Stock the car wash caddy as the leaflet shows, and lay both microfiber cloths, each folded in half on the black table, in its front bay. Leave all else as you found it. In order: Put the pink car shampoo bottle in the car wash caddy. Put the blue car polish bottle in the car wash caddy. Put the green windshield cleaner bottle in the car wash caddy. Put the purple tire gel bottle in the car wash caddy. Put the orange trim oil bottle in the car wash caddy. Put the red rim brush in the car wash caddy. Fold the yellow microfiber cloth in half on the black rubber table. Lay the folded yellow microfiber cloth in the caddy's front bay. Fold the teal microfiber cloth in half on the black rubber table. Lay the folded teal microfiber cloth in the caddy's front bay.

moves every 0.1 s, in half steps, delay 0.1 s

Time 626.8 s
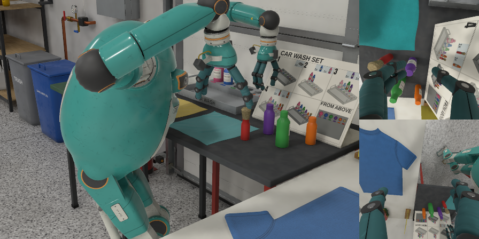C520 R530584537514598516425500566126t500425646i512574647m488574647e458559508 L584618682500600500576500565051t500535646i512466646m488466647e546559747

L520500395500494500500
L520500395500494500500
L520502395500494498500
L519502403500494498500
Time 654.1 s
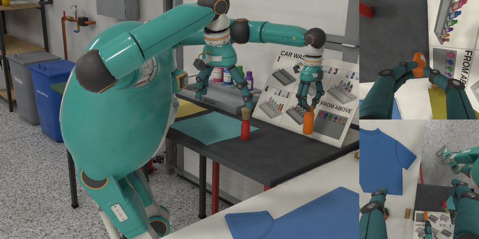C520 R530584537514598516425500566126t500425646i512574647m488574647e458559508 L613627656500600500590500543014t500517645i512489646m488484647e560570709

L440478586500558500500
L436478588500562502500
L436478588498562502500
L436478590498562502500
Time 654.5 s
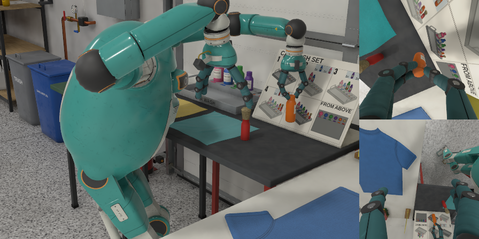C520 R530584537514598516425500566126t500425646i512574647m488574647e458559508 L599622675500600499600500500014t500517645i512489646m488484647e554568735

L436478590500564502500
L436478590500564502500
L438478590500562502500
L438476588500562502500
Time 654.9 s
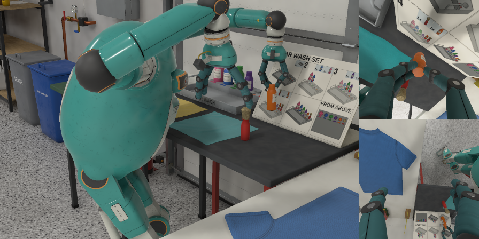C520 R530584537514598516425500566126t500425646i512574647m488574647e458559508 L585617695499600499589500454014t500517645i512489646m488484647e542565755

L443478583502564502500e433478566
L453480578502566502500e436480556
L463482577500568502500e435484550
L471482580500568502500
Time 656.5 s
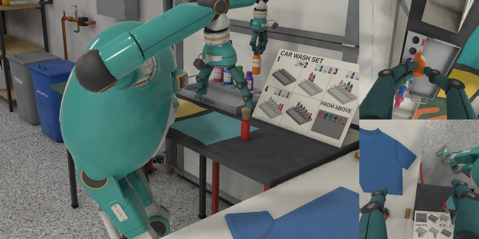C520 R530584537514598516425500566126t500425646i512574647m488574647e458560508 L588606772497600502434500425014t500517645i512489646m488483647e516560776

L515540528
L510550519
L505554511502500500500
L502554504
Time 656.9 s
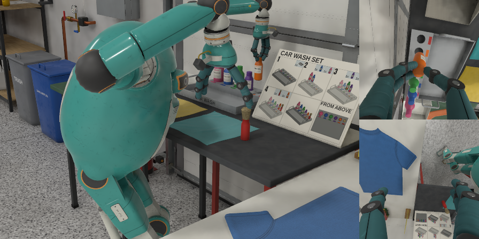C520 R530584537514598516425500566126t500425646i512574647m488574647e458560508 L590616777498600503430501429014t500517645i512489646m488483647e517563776

L500548500
L500538500
L500522500
hold
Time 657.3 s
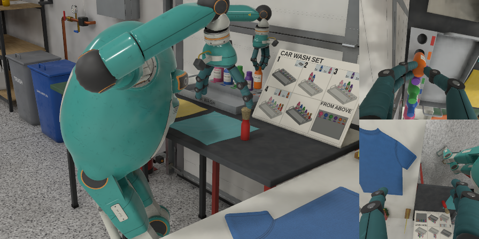C520 R530584537514598516425500566126t500425646i512574647m488574647e458560508 L590624777498600503430501429014t500517645i512489646m488483647e517566776

hold
hold
L502508496502500498500
L501518494
L500524496
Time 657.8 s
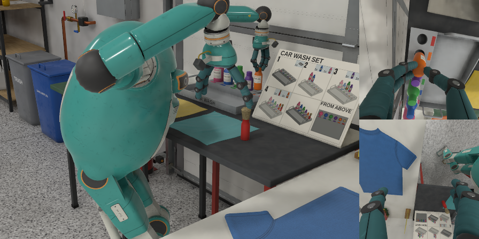C520 R530584537514598516425500566126t500425646i512574647m488574647e458560508 L590626777499600504430502429014t500517645i512489646m488483647e516566776

L500526498
L500526500
L502526500
L500526500
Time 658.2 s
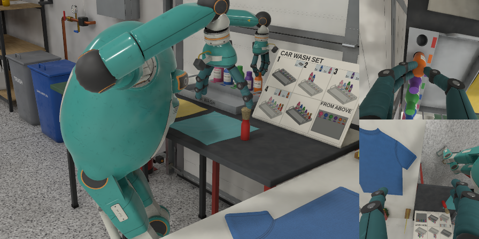C520 R530584537514598516425500566126t500425646i512574647m488574647e458560508 L591631776499600504430502429014t500517645i512489646m488483647e517568777

L500522500
L500512500
hold
hold
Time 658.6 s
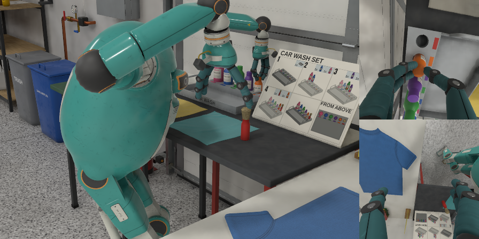C520 R530584537514598516425500566126t500425646i512574647m488574647e458560508 L591635776499600504430502429014t500517645i512489646m488483647e517569777

Lt500475488m500524489
L500500500t500481492i500513495m500519493
Lt500493498i500505498m500507498
L500498500t500501500i500499500m500499500
L500496500t500502500i500498500m500498500
L500494500t500503500i500497500m500497500
L500476500t500503500i500496500m500496500
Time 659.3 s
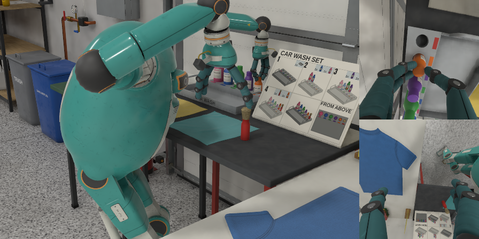C520 R530584537514598516425500566126t500425646i512574647m488574647e458560508 L591635776499600504430502429019t500520645i512487646m488481647e517569777

L495458495t500512500i500484500m500489499
L481452474500496500500t500519500i500477500m500482499
L464458448500492500500t500518500i500478500m500482499
L449472429500490500500t500511500
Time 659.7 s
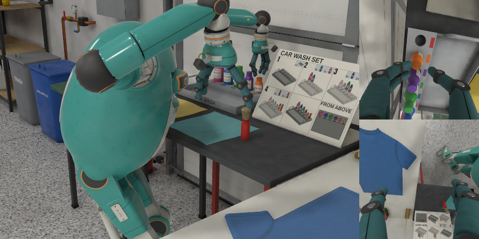C520 R530584537514598516425500566126t500425646i512574647m488574647e458559508 L588627772499600504431502427047t500534646i512470647m488468647e513565778

L442490420498488500500i500493500
L440498416498488500500m500498500
L440498414498488500500
L441498412498488500500
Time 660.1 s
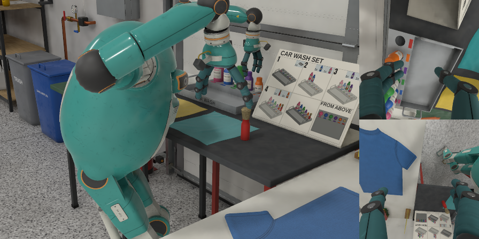C520 R530584537514598516425500566126t500425646i512574647m488574647e458559508 L575624755499600505438503422064t500541646i512460647m488460646e505561780

L447498410496488500500
L455496407496488500500e509494495
L461498404498488500500e527498489
L470498399498488500500
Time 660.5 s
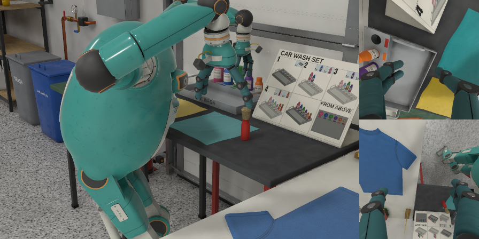C520 R530584537514598516425500566126t500425646i512574647m488574647e458559508 L564623735500600503445503417064t500541646i512460647m488460646e507559779

L478498398496486500500
L486496397496486500500
L492496396498486500500
L498498396498486500500
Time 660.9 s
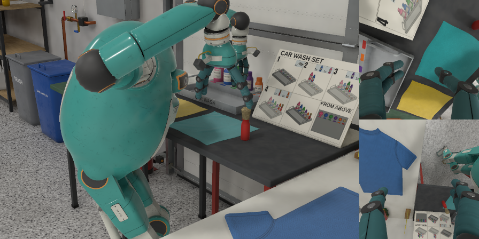C520 R530584537514598516425500566126t500425646i512574647m488574647e458559508 L559622712500600502454502411064t500541646i512460647m488460646e522564773

L502498395498486500500e584516442
L502498395498486500500
L502498395498488500500
L504498395498488500500
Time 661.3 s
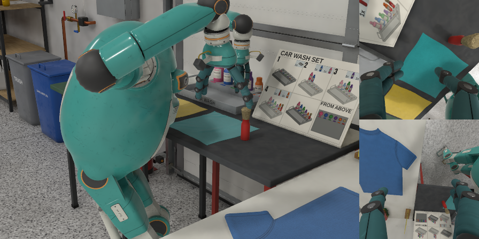C520 R530584537514598516425500566126t500425646i512574647m488574647e458559508 L559622690500600502463501407064t500541646i512460647m488460646e540568758

L504498397498488500500
L503498403498488498500
L502498415498490498500e541496423
L501498437498492500500
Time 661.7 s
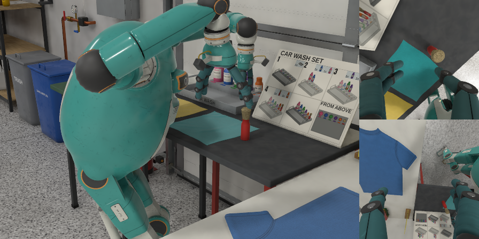C520 R530584537514598516425500566126t500425646i512574647m488574647e458560508 L560622668500600501471501404064t500541646i512460647m488460646e552569739

L499500460
L500500480500498498500
hold
hold
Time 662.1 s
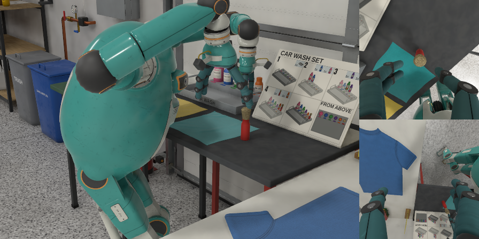C520 R530584537514598516425500566126t500425646i512574647m488574647e458560508 L560621660500600501475501403064t500541646i512460647m488460646e555568734

hold
L506520497t500495500i500505500m500505500
L509540495
L506548497t500495500i500505500m500505500
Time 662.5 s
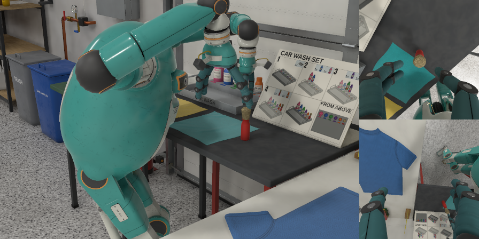C520 R530584537514598516425500566126t500425646i512574647m488574647e458560508 L561625659500600501474501403060t500539646i512462647m488462647e555571733

L502546500t500495500i500505500m500505500
L500548500t500495500i500505500m500505500
L500546500t500495500i500505500m500505500
L500542500t500495500i500505500m500505500
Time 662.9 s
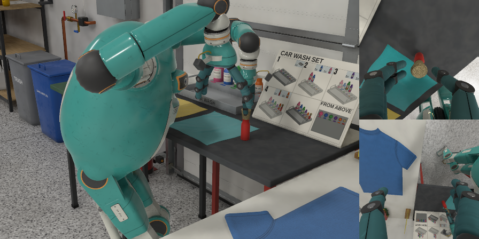C520 R530584537514598516425500566126t500425646i512574647m488574647e458560508 L561635659500600501474501403048t500533646i512468647m488467647e555577733

L500534500t500495500i500505500m500505500
L500520498t500494500i500505500m500505500
Lt500494500i500505500m500505500
L500500500t500494500i500505500m500505500
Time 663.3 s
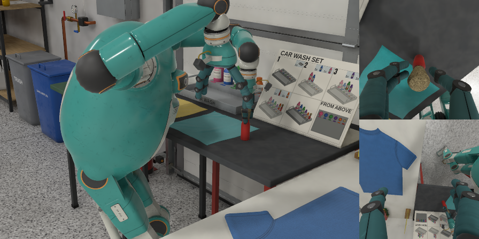C520 R530584537514598516425500566126t500425646i512574647m488574647e458560508 L561641659500600501474501403036t500527646i512473647m488473647e555580733

Lt500494500i500505500m500505500
Lt500494500i500505500m500505500
Lt500494500i500505500m500505500
Lt500494500i500505500m500505500
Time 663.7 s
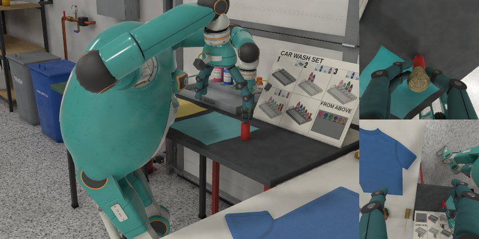C520 R530584537514598516425500566126t500425646i512574647m488574647e458560508 L561641659500600501474501403024t500520646i512479647m488479647e555580733

Lt500497500i500505500m500505500
Lt500500499i500505500m500500499
Li500506499m500500499
Lt500492498i500503499m500505499
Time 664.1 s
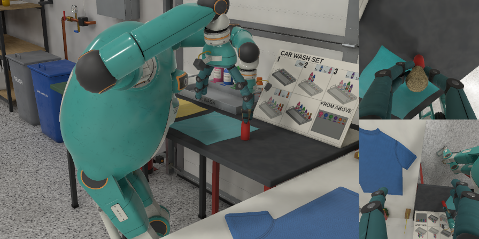C520 R530584537514598516425500566126t500425646i512574647m488574647e458560508 L561641659501600501474501403019t500519646i512484647m488480647e555580733

Lt500482493i500509496m500513496
Lt500478491i500512495m500516495
Li500513494m500517494
Lt500482492
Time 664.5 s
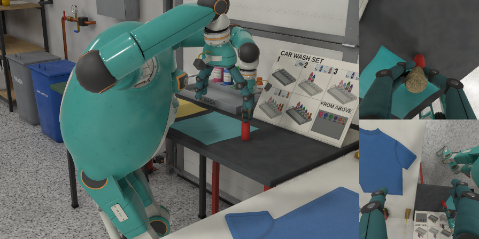C520 R530584537514598516425500566126t500425646i512574647m488574647e458560508 L561641659501600501474501403015t500515645i512485646m488480647e555580733

L500498500i500513495
L500492500
L500482500
L500470500
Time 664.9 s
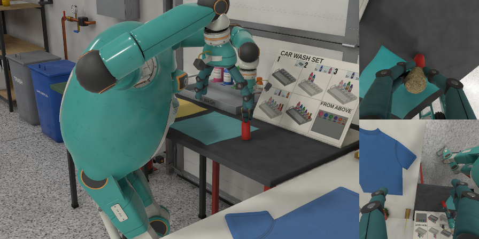C520 R530584537514598516425500566126t500425646i512574647m488574647e458560508 L561640659500600501474501403015t500515645i512485646m488480647e555579733

L500462500
L500474500
L500492500
Lt500480490i500514494m500520492
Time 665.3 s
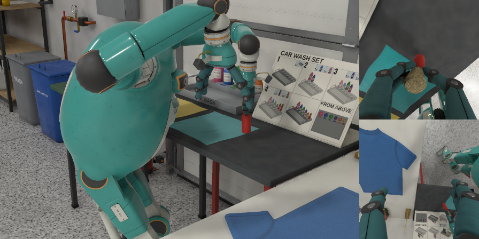C520 R530584537514598516425500566126t500425646i512574647m488574647e458560508 L561634659501600501474501403015t500515645i512485646m488480647e555576733

Lt500478489i500516493m500522491
L500498502500498502500t500475487i500518492m500524490
L498490516500492502500
L496482535500482500500
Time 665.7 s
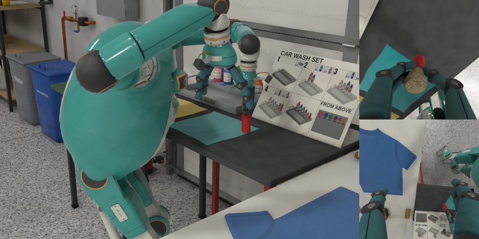C520 R530584537514598516425500566126t500425646i512574647m488574647e458560508 L561633660500600501477501403014t500514645i512486646m488481646e555575735

L493476563500466500500
L490472588502454502500
L488470600502448502500e445468585
L488470602502446502500e434464590
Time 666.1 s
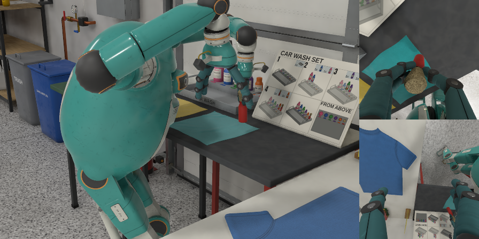C520 R530584537514598516425500566126t500425646i512574647m488574647e458560508 L559627678499600501508501400014t500514645i512486646m488481646e546570751

L490470604502446502500e427464583
L492472604502446504500
L500470603500446504500
L508470602500446502500
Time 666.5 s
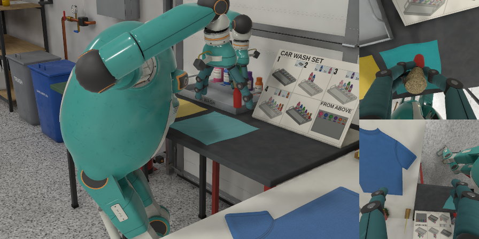C520 R530584537514598516425500566126t500425646i512574647m488574647e458559508 L558621701497600501548503412014t500514645i512486646m488481646e529563768

L518472603502444502500
L528474601502442504500
L540476598500440504500
L547478595500438502500
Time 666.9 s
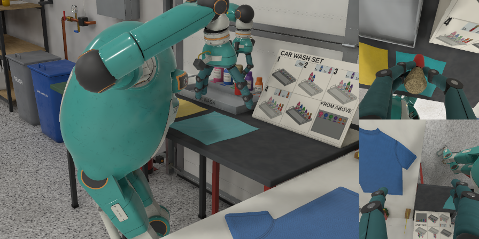C520 R530584537514598516425500566126t500425646i512574647m488574647e458559508 L564615723494600500581504442014t500514645i512486646m488481646e514559776

L557480590500438502500
L564484585500440502500
L570486582500442502500
L572486580502444502500e527502489
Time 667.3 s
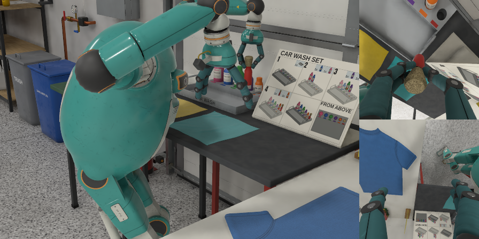C520 R530584537514598516425500566126t500425646i512574647m488574647e458559508 L577611742493600496599506484014t500514645i512486646m488481646e514560776

L572486580502446502500t500476488i500517493m500524489e536500482
L569486576500446500500
L560496565500444500500
L551504554500448500500
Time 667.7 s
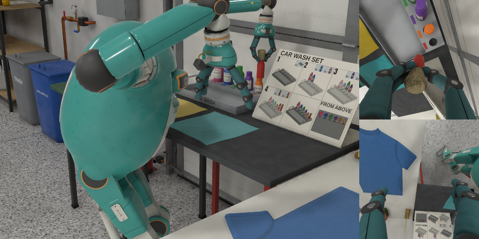C520 R530584537514598516425500566126t500425646i512574647m488574647e458559508 L592609758494600493596508526014t500515645i512486646m488481646e522561772

L539520542502466500500
L530530533502482500500
L521542522
L514550514
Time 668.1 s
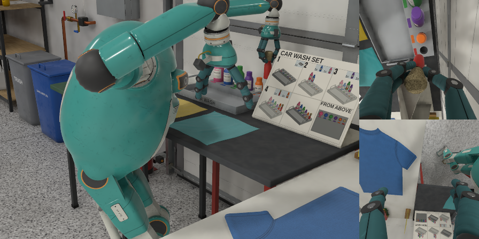C520 R530584537514598516425500566126t500425646i512574647m488574647e458559508 L599615766494600492590508543014t500515645i512486646m488481646e527564769

L509554509
L504554504
L500548500
L500538500
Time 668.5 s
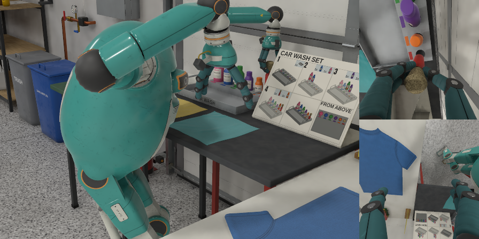C520 R530584537514598516425500566126t500425646i512574647m488574647e458559508 L600627767495600492590508542014t500515645i512486646m488481646e528569769

L500522500
hold
hold
hold
L498508502502500498500
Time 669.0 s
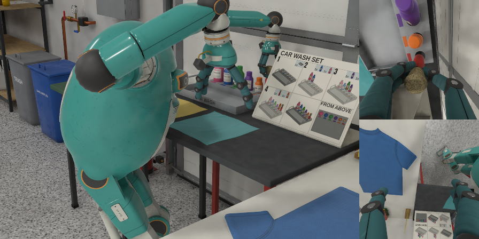C520 R530584537514598516425500566126t500425646i512574647m488574647e458559508 L600629767495600492590508542014t500515645i512486646m488481646e528570769

L498518502504500496500
L498522502
L500524500
L500526500
